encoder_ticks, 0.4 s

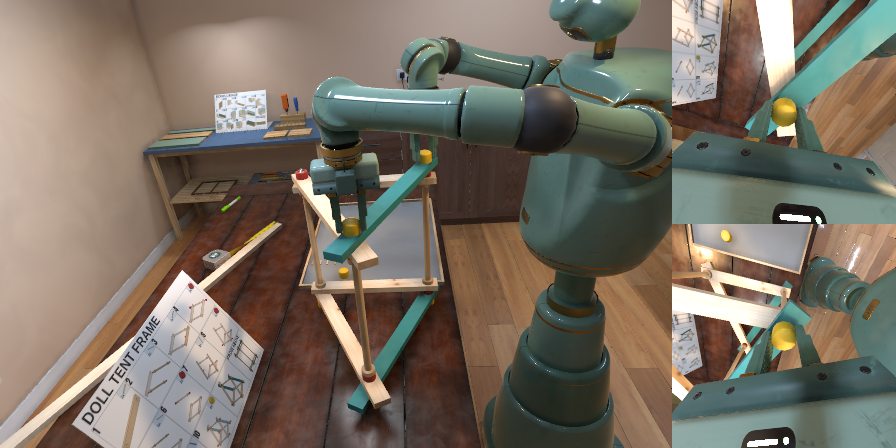R joints 109 5 -87 86 -113 118 105, 391 39 446, 0 0 -100, -89 -45 0, 32. L joints 120 41 -117 64 -105 113 -100, 535 358 445, 0 0 -100, -99 -14 0, 32. Torso joints 545. Base. Camera 430 1043 825, 17 -86 -48, -99 -12 -12
3287,2106,1062,3022,767,3394,3245,32,3412,2509,713,2779,856,3339,907,32,545,0,0,2048

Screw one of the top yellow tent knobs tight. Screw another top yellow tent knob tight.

3250,2101,1104,3019,697,3451,3825,0,3424,2504,683,2779,886,3318,315,0,545,0,0,2048
